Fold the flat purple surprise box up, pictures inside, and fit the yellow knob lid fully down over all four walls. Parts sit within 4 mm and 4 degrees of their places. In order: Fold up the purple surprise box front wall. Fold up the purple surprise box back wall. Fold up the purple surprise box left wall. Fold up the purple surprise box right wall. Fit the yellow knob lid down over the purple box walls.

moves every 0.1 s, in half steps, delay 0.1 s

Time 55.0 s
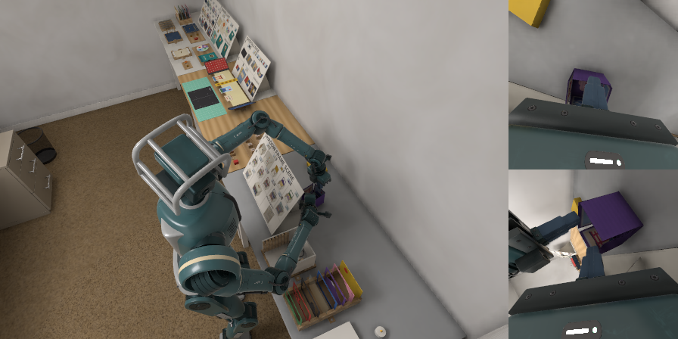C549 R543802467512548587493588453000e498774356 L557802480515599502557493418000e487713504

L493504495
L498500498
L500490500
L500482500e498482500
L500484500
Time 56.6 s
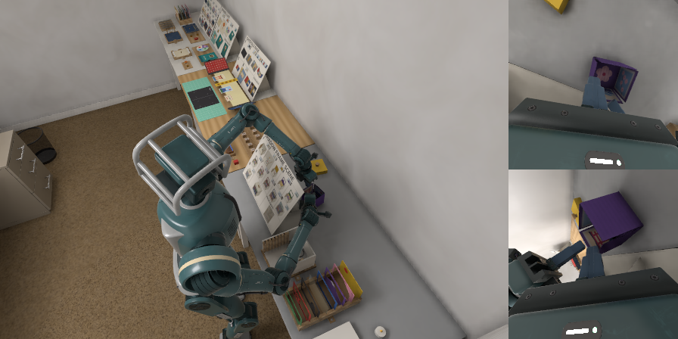C549 R544802467512548587493588453000e498774356 L542801483518598504557493418000e476710513

L505506493
L505506495
R502514500 L504502497
R504510499 L502498500
R502498500 L500488500
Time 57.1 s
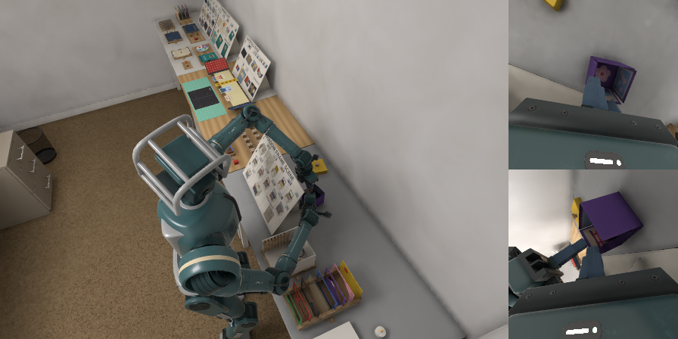C549 R544802467512548587493588453000e498774356 L543802481518598504557493418000e477711512

R501484496494500499500 L502474502500500500540
R502476489483496495500 L510460519506500497540
R503478481468490490500 L518452541509502492540
R508494468459488487500 L530460576512502490534
R512508457459488485500 L542474606512502488500
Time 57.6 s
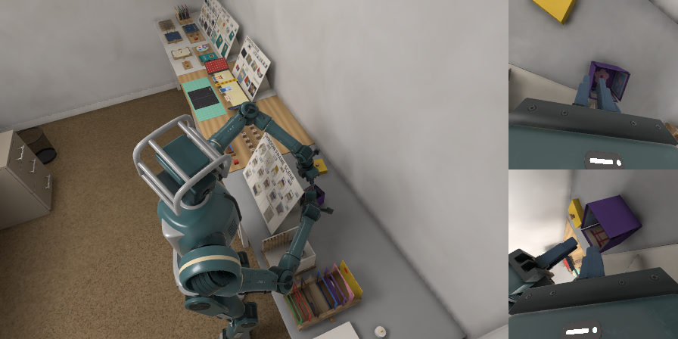C549 R544798465511559580498581441000e503770356 L545794486520598507556494417019e474707514

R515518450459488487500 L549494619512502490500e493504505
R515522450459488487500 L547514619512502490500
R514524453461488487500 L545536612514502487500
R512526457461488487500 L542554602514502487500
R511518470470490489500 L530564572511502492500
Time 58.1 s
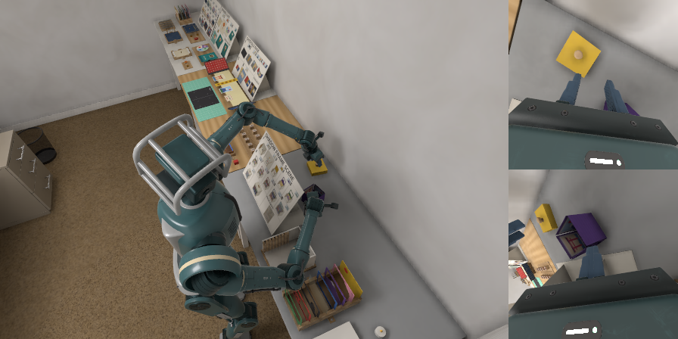C549 R548802452512583554515553416000e511761355 L557794516531594517554498416044e473710515

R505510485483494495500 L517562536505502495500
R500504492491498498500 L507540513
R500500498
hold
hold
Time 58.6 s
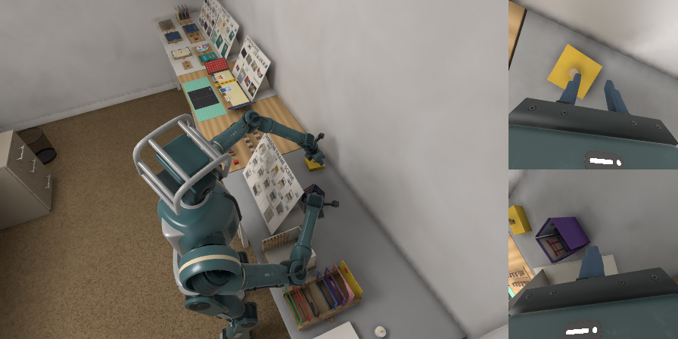C549 R550804448514590541522538410000e513758356 L561806527535591521553500415044e477719513

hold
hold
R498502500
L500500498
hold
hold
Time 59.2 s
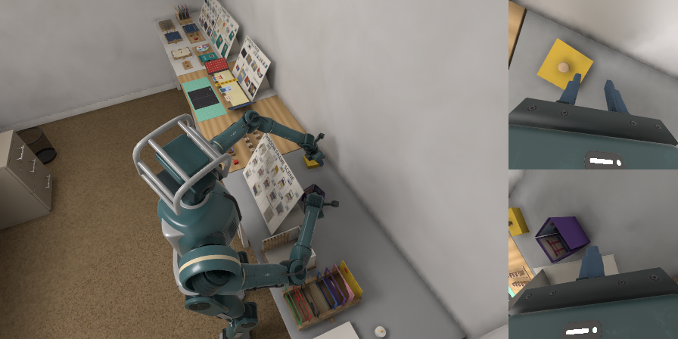C549 R549804448514590541522538410000e513758356 L561806526535591521553500415044e477719513

hold
L492500520498490502500
L484502544497482505500
R500500502 L480502559495476505500
L479504559495474507500
L486510543497482505500
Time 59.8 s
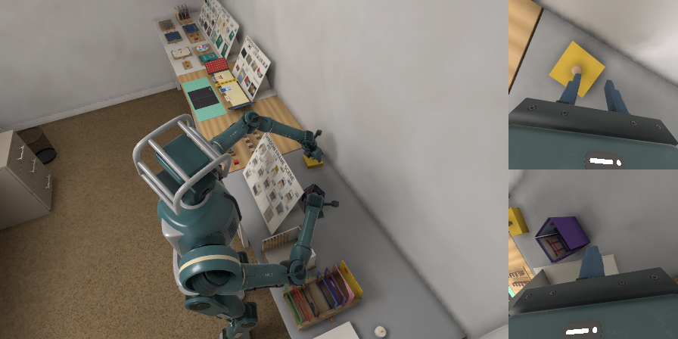C549 R549804448514590541522538410000e513758357 L558806534530593523562500422044e476720513

L494520523498490502500
L502526512
L503528506
L505528503
L503526504
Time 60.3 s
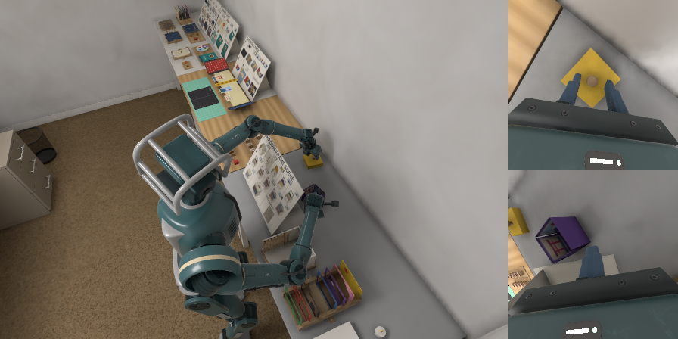C549 R549804448514590541522538410000e513758357 L557811541525594524569500428044e479725511

L502516502
hold
hold
hold
L498500500500500500460
L498500500500500500460
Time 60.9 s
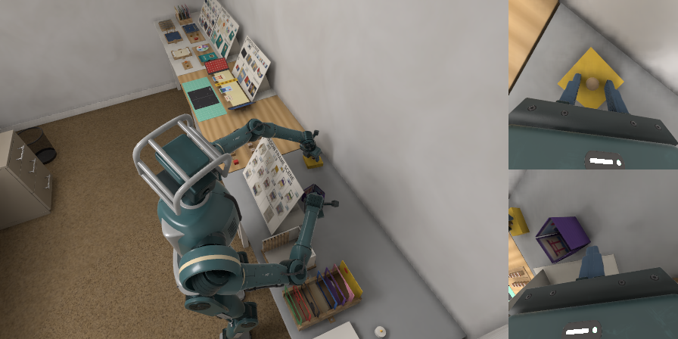C549 R549804448514590541522538410000e513758357 L557815541525594524569500428044e480728509

L500500500500500500460
L502500500500500500467
hold
L500500500
L500496500500502500500
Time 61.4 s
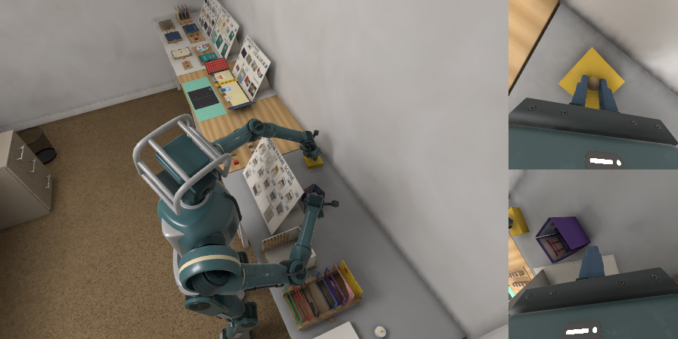C549 R549804448514590541522538410000e513758357 L557815541525594524569500428020e480728509

L499478496500512500500
L500456490500522500500
L499438472500534500500e471454530
L495434454500542500500e463448531
L492438436500546502500
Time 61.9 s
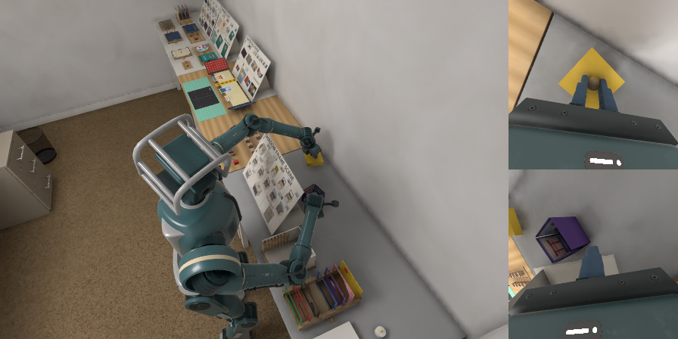C549 R549804448514590541522538410000e513758357 L557806538529594520557500418020e476721513

L491448420500546502500
L491458406498546500500
L487466399498544500500
L486474393500544500500
L485480387500546500500
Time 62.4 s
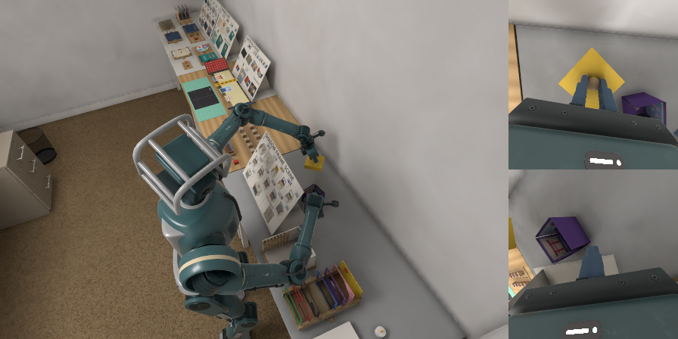C549 R549804448514590541522538410000e513758357 L555793516534594506518500402020e467712519

L484488385500548502500e504488497
L485494389500546502500e515488491
L487500399500544500500e515494491
L487504407498542500500e517502491
L488506423498532500500e520498488
